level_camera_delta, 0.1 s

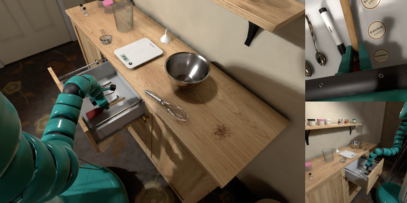R -240 827 578, 14 98 15, 56 4 -83, 13. Camera 882, 1 80 59, 100 -1 0

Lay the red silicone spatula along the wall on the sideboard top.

R504461510508512503488
